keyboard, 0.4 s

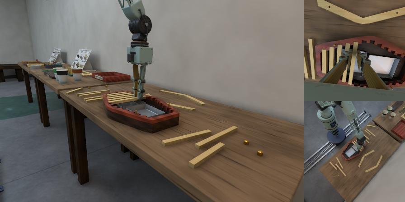R -62 234 901, -1 100 -1, 61 0 -79, 21. Camera 307, 1 29 96, 100 -4 0

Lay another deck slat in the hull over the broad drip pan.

> z11
